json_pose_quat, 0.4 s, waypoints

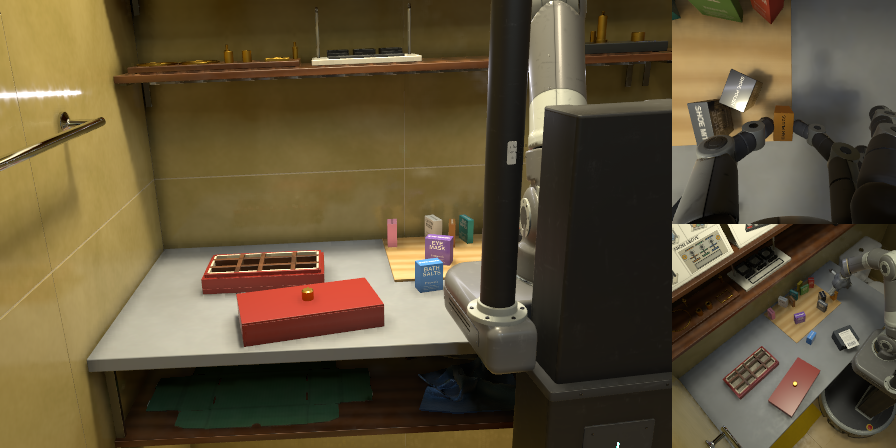R 510 -226 98, 20 -8 -98, -17 -98 5, 23, tips 0 -25 176, 30 114 166, 0 21 178, -30 113 166. Camera -865 492 606, 95 -11 -31, -13 -99 -4
{"arm": {"position": [0.510, -0.226, 0.098], "rotation": [0.034, 0.990, -0.085, 0.104], "gripper": 0.023, "thumb": [0.000, -0.025, 0.176], "index": [0.030, 0.114, 0.166], "middle": [0.000, 0.021, 0.178], "ring": [-0.030, 0.113, 0.166]}}

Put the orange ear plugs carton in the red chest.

{"arm": {"position": [0.511, -0.201, 0.178], "rotation": [0.032, 0.993, -0.060, 0.101], "gripper": 0.008, "thumb": [0.000, -0.020, 0.175], "index": [0.030, 0.100, 0.173], "middle": [0.000, 0.014, 0.176], "ring": [-0.030, 0.100, 0.173]}}
